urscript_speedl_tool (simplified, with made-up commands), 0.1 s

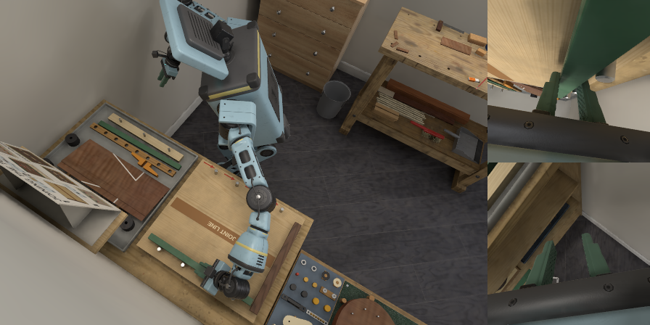R -317 1132 1048, -50 85 -18, -33 0 94, 36. L -65 1206 171, -64 67 38, -51 0 -86, 24. Base. Camera 1267, 8 88 47, 100 -9 0

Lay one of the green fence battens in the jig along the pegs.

right: speedl(in_tool([0.000, 0.000, 0.000, 0.00, 0.00, 0.00]), a=5)
right: rq_move(172)
left: speedl(in_tool([0.031, 0.019, -0.017, 0.00, 0.00, 0.00]), a=5)
left: rq_move(255)
set_base([0.000, 0.000, 0.00])
